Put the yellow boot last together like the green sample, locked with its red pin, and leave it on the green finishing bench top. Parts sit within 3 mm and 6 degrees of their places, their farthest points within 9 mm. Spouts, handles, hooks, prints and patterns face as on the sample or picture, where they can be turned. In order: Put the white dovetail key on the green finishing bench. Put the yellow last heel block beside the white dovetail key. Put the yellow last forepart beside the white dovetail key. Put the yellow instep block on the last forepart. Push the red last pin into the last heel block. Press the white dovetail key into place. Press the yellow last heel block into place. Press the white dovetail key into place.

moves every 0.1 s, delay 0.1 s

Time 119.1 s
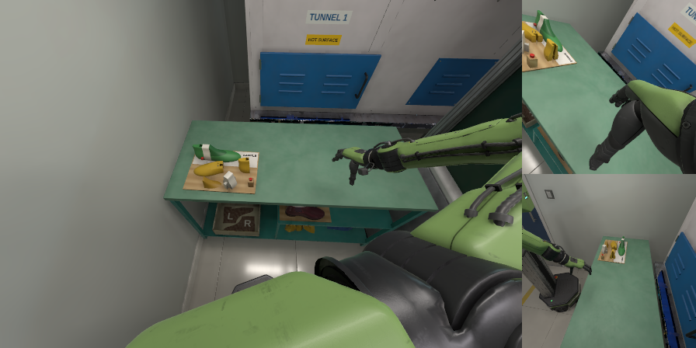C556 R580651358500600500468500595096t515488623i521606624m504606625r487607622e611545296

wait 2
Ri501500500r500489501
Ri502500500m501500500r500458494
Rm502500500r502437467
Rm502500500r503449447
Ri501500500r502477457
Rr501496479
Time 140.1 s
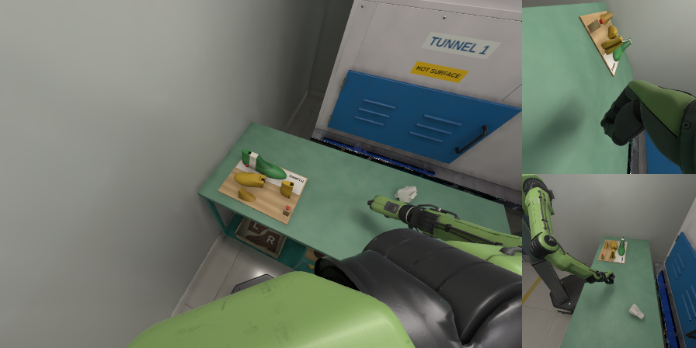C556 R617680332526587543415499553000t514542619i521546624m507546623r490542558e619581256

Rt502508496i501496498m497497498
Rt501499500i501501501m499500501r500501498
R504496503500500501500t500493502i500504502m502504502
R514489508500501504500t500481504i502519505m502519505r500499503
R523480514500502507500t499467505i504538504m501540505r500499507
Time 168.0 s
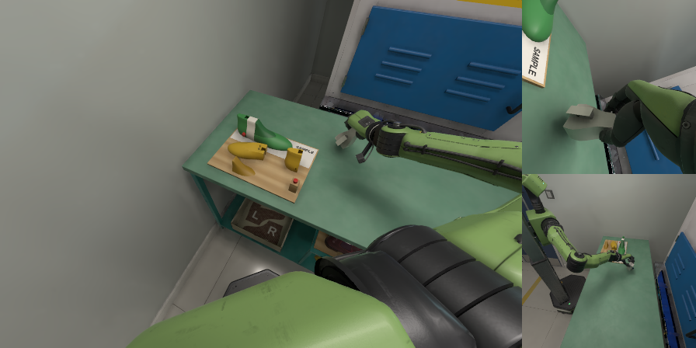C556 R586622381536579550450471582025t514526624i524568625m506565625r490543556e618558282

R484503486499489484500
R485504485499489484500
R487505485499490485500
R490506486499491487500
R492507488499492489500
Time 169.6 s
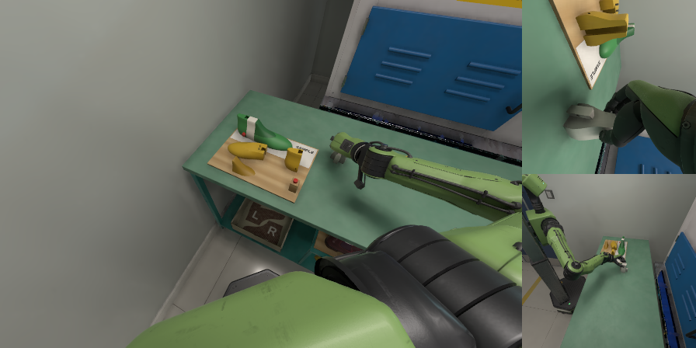C556 R577631370547563562421499561025t514526624i524567625m506565625r490543556e618571275

Rt500499500i500501500m500501500
Rt500498500i501502500m500502500
Rt500497500i501503500m500503500
Rt500497500i500504500m500504500
Rt501489500i500511500m500512500r500498504
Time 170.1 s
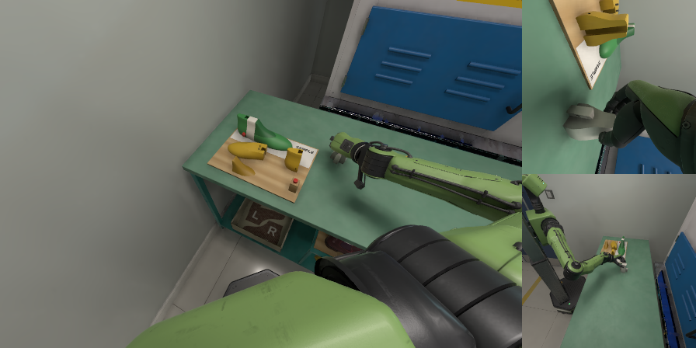C556 R577631370547563562421499561031t514523624i524570625m506567625r490543556e618571275

Rt501491500i500508500r500499505
Rt501494500r500499505
Rr500499506
Rr500499505
Rt500501500r500499504
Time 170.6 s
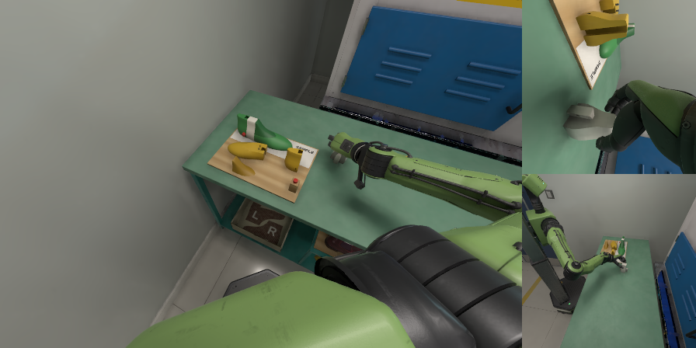C556 R577631370547563562421499561050t515514625i524579625m506579625r490541562e618571275

hold
hold
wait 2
R499496500e500497500
R499488500e500489500
R500479500e500478502
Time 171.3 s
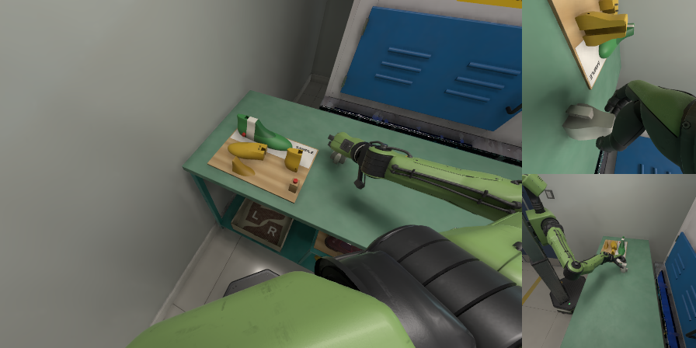C556 R576630370547563562421499561050t515514625i524579625m506579625r490540566e618572275

R500473499e501470503
R500472499e501467505
R500474499e500472503
R501476500e500475501
R501477499e500478499
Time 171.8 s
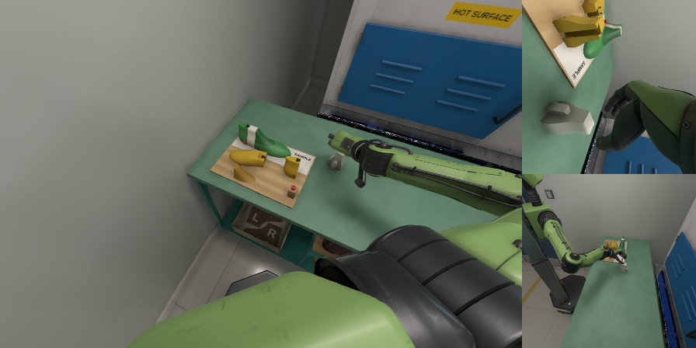C556 R576629370547563562421499561050t515514625i524579625m506579625r490540566e618568276

R501477499e500479499
R500481499e499486495
R500488500e499494494
R500495500e499500496
hold
